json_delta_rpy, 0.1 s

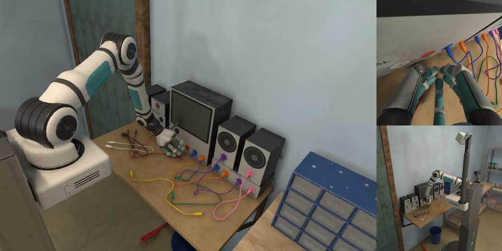R 623 43 43, 39 -60 -70, -91 -34 -22, 16, tips 0 -16 147, 15 -5 146, 10 13 147, -9 13 147, -16 -5 147. Base. Camera -96 -623 853, 63 55 -55, 69 -72 7

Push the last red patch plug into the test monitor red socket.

{"arm": {"position": {"x": 0.8, "y": -1.1, "z": -3.1}}}
